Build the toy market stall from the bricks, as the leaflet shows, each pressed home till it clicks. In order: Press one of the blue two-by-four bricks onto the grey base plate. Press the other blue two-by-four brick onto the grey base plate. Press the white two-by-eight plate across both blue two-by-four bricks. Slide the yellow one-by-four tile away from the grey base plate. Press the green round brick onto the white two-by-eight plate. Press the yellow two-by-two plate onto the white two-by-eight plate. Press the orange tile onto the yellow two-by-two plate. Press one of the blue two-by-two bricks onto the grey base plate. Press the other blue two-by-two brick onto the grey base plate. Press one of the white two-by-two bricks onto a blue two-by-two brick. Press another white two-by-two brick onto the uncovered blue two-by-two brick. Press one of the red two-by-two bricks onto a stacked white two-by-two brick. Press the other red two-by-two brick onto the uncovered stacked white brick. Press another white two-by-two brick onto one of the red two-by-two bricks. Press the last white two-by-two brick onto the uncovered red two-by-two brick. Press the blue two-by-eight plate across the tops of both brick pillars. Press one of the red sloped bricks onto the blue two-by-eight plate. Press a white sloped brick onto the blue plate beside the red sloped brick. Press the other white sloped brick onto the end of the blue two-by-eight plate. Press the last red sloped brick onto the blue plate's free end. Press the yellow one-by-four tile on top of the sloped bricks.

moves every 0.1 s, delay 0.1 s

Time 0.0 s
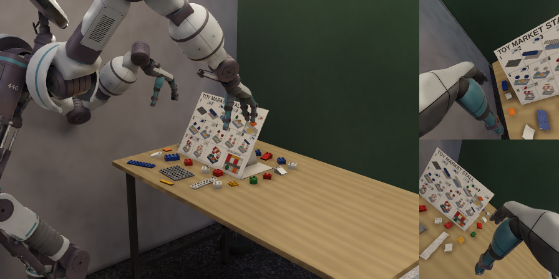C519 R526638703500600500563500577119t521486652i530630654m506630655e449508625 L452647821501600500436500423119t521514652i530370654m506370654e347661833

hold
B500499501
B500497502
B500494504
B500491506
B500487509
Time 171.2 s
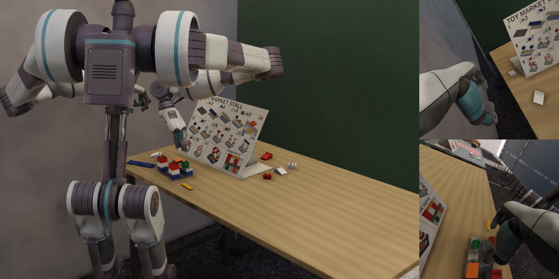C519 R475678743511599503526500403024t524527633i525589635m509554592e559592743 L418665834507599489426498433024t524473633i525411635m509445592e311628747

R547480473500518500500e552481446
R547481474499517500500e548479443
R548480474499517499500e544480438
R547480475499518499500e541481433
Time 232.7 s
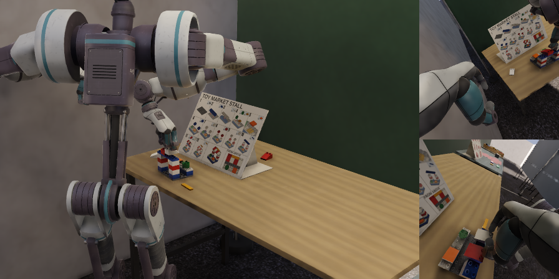C519 R460677739509599509556502417009t524537634i527576636m509556579e540589756 L375648805505599488417498444023t524472633i525412635m508445593e272597715

R499505506501501501500
R498504504
R499503503
R499503502
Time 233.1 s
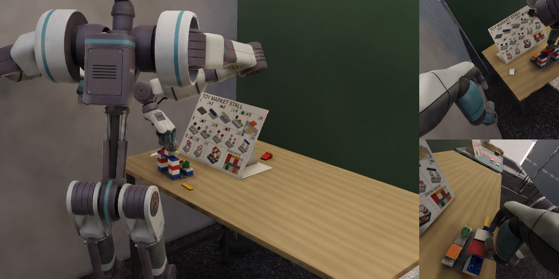C519 R459679741508599509555503416009t524537634i527576636m509556579e541590756 L375648805505599488417498444023t524472633i525412635m508445593e272597715

R499504500
R500504500
R500504500
R500505500
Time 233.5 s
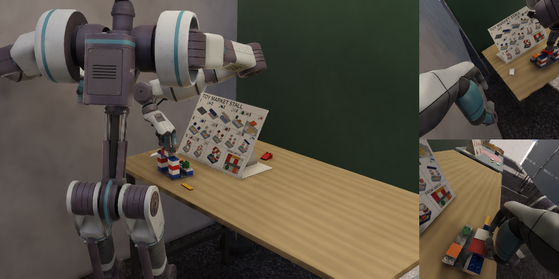C519 R459680742508599510555504416009t524537634i527576636m509556579e540591756 L375648805505599488417498444023t524472633i525412635m508445593e272597715

hold
R501504501
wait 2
R501501500
R501499500t501508497i501493497
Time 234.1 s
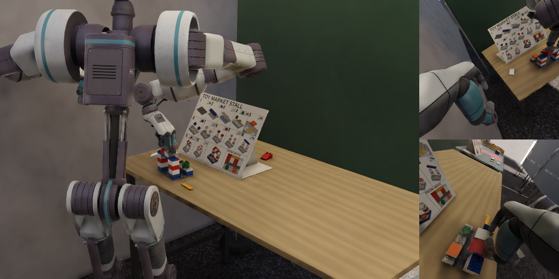C519 R459681742508599510555504416009t524537633i527577636m509556579e540591756 L374648804505599488417498444023t524472633i525412635m508445593e272597715

Rt500503499i500497499
Rt500499500i500501500
R500499500
Rt500498500i500502500
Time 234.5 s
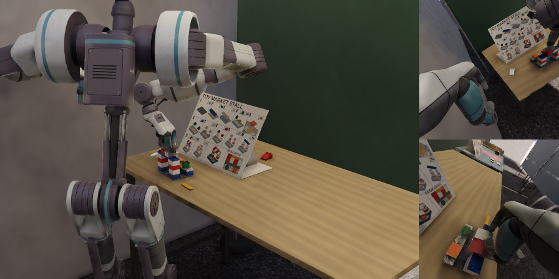C519 R459680742508599510555504416009t524536633i526577636m509556579e540591756 L375648805505599488417498444023t524472633i525412635m508445593e272597715

Rt500498500i500503500m500500501
Rt500498500i499504500m500499507
Rt500499500i499503499
Rt500501500m499500507
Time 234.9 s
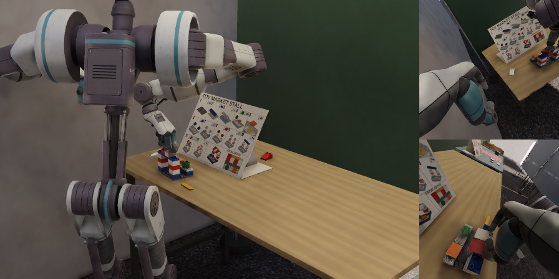C519 R459680742508599510555504416013t524534633i526581636m509555583e540591756 L375648805505599488417498444023t524472633i525412635m508445593e272597715

Rt500501500m499500507
R500499500t500502500i500498500m500500507
R500497500t500505500i500495500m500500505
R500494500
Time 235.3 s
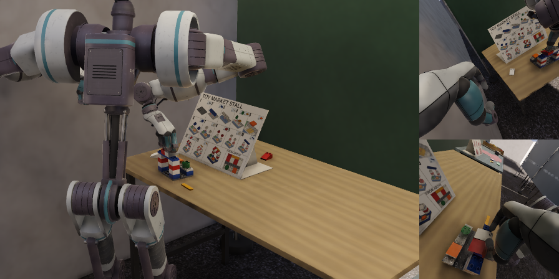C519 R459680742508599510555504416011t524536633i526580635m509554592e540591756 L375648805505599488417498444023t524472633i525412635m508445593e272597715

R500495501i500495500
R501498502i500495500
R501500503499500500500t500501500i500495500
R501500503t500503500i500495500
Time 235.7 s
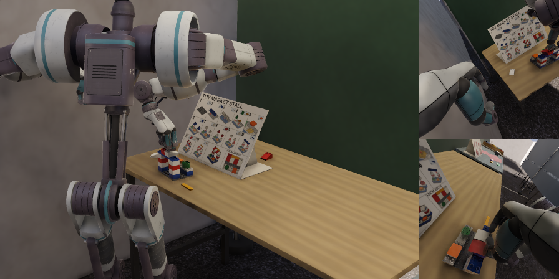C519 R460678742508599509555504416004t524540633i527574635m508554593e541590756 L375648805505599488417498444023t524472633i525412635m508445593e272597715

Rt500504500i501495500
R500501501500500499500t500504500i501495500
Rt500504500i501495500
R500501500t500504500
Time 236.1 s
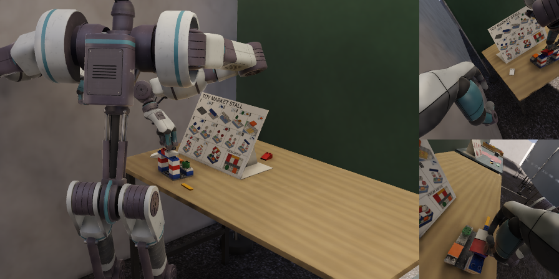C519 R460678743509599509555503416000t524544634i528568636m508555593e541590756 L375648805505599488417498444023t524472633i525412635m508445593e272597715

R500504500t500504500i500498500
R500507500t500505500
R500509500t500505500
R500509500t501501499i501497499m500500499
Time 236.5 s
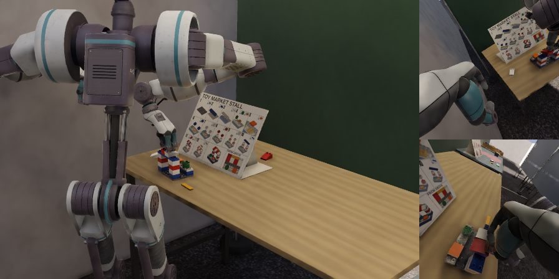C519 R460680743509599509555502416000t523549633i528566636m508555593e540591756 L375648805505599488417498444023t524472633i525412635m508445593e272597715

R501511499t502504498i501494497m500500496e498503501
R501513498t502507497i502490495
R501512499i501491495m500500496
Rm500500496
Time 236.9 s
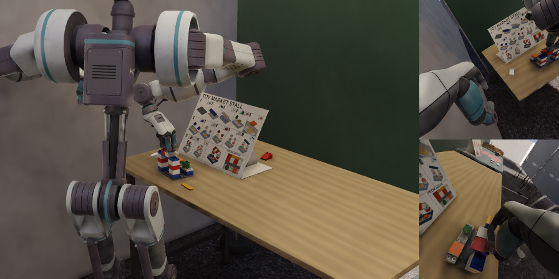C519 R459681743509599509555503416000t524550630i529564634m508555589e540591756 L374648804505599488417498444023t524472633i525412635m508445593e272597715

R502511499m500500496
Rm500500496
Rm500500496
R501509499t502509498i502490495m500500496
